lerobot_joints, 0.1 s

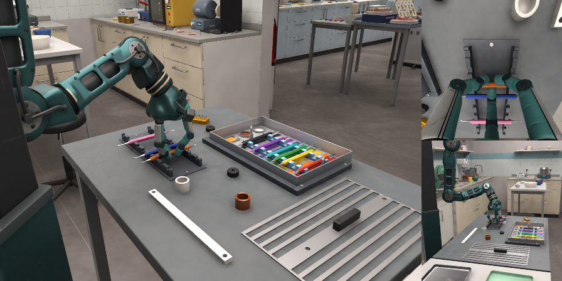R joints 25 -13 121 -28 -79 -135, 302 -159 29, 0 0 -100, -32 95 0, 13, tips 0 -14 152, 12 7 152, -14 8 153. Torso joints 819. Base. Camera -418 -412 402, 89 19 -42, 20 -98 -2
{"j1.pos": 24.9, "j2.pos": -12.7, "j3.pos": 120.7, "j4.pos": -28.2, "j5.pos": -79.4, "j6.pos": -135.1, "grip.pos": 9, "thumb_x.pos": 0.0, "thumb_y.pos": -14.4, "thumb_z.pos": 152.5, "index_x.pos": 12.5, "index_y.pos": 7.2, "index_z.pos": 152.5, "middle_x.pos": -13.8, "middle_y.pos": 7.9, "middle_z.pos": 153.2, "t1.pos": 818.6, "forward.pos": 0.0, "left.pos": 0.0, "turn_left.pos": 0.0}

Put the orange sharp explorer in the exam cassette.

{"j1.pos": 24.9, "j2.pos": -12.7, "j3.pos": 120.6, "j4.pos": -28.3, "j5.pos": -79.3, "j6.pos": -135.1, "grip.pos": 0, "thumb_x.pos": 0.0, "thumb_y.pos": -11.7, "thumb_z.pos": 151.8, "index_x.pos": 9.0, "index_y.pos": 5.5, "index_z.pos": 151.0, "middle_x.pos": -9.0, "middle_y.pos": 5.1, "middle_z.pos": 150.4, "t1.pos": 818.6, "forward.pos": 0.0, "left.pos": 0.0, "turn_left.pos": 0.0}
